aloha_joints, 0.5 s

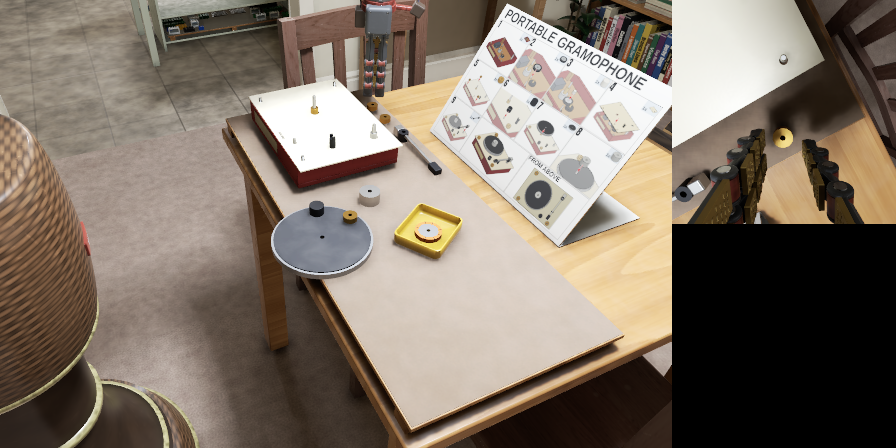R joints -15 72 8 31 1 68 -137, 845 228 97, -1 1 -100, 46 89 0, 36. Torso joints 254. Base. Camera 294 -766 658, 32 69 -65, 91 -42 0
[-0.269, 1.265, 0.144, 0.545, 0.010, 1.188, -2.393, 0.28, 0.254, 0.000, 0.000, 0.000]

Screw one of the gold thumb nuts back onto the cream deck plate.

[-0.271, 1.282, 0.144, 0.537, 0.002, 1.175, -2.393, 0.28, 0.254, 0.000, 0.000, 0.000]
